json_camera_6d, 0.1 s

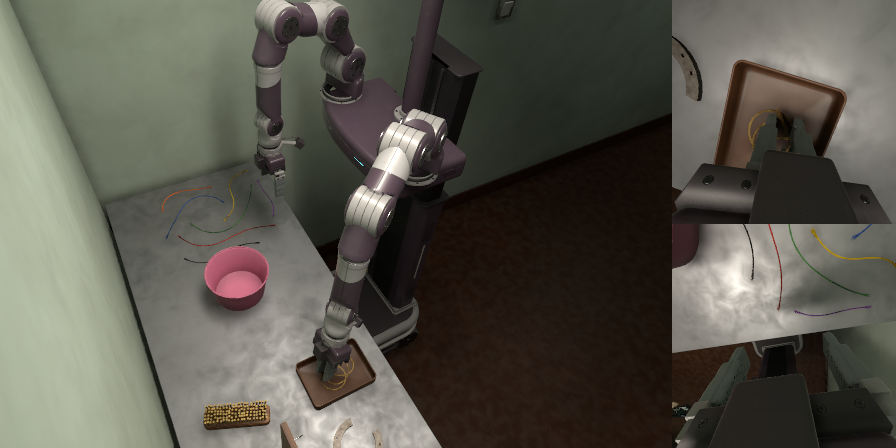R -195 -130 1481, -6 66 75, -50 -67 55, 94. L -28 383 1257, -19 82 54, -57 -54 62, 20. Base. Camera 1227, 6 -66 -75
{"right": {"position": [-0.195, -0.130, 1.481], "rotation": [-0.866, 0.341, -0.365, -0.497, -0.671, 0.550], "gripper": 0.094}, "left": {"position": [-0.028, 0.383, 1.257], "rotation": [-0.799, 0.190, -0.571, -0.571, -0.538, 0.620], "gripper": 0.020}, "base": [0.000, 0.000, 0.000]}

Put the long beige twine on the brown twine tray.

{"right": {"position": [-0.195, -0.130, 1.481], "rotation": [-0.866, 0.342, -0.365, -0.497, -0.671, 0.551], "gripper": 0.094}, "left": {"position": [-0.027, 0.374, 1.247], "rotation": [-0.796, 0.194, -0.573, -0.575, -0.540, 0.615], "gripper": 0.023}, "base": [0.000, 0.000, 0.000]}
